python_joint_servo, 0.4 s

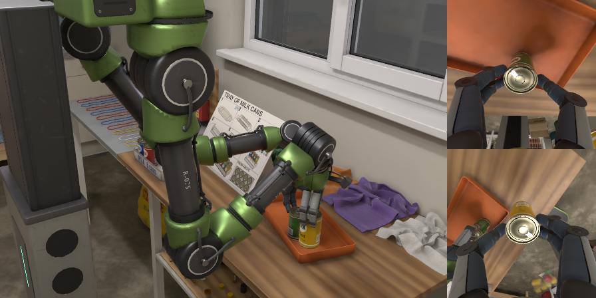R joints 5 0 128 23 -94 151, 472 -214 1001, 0 0 -100, -85 -53 0, 46, tips 0 -31 145, 12 31 146, -12 33 146. L joints -22 26 73 38 -85 109, 578 -57 890, 0 0 -100, -8 -100 0, 47, tips 0 32 145, 12 -31 147, -12 -32 147. Torso joints 679. Base. Camera -279 -931 1638, 51 76 -41, 84 -55 1
right.servo_j([0.089, -0.002, 2.233, 0.396, -1.637, 2.641])
right.gripper.move(0.046)
right.move_thumb(0.000, -0.031, 0.145)
right.move_index(0.012, 0.031, 0.146)
right.move_middle(-0.012, 0.033, 0.146)
left.servo_j([-0.390, 0.452, 1.271, 0.663, -1.492, 1.908])
left.gripper.move(0.047)
left.move_thumb(0.000, 0.032, 0.145)
left.move_index(0.012, -0.031, 0.147)
left.move_middle(-0.012, -0.032, 0.147)
torso.move(0.679)
base.move(0.000, 0.000, 0.000)

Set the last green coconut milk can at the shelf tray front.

right.servo_j([0.089, -0.002, 2.236, 0.396, -1.638, 2.642])
right.gripper.move(0.032)
right.move_thumb(0.000, -0.015, 0.141)
right.move_index(0.012, 0.018, 0.143)
right.move_middle(-0.012, 0.018, 0.143)
left.servo_j([-0.385, 0.450, 1.494, 0.673, -1.635, 1.995])
left.gripper.move(0.032)
left.move_thumb(0.000, 0.016, 0.140)
left.move_index(0.012, -0.017, 0.144)
left.move_middle(-0.012, -0.017, 0.144)
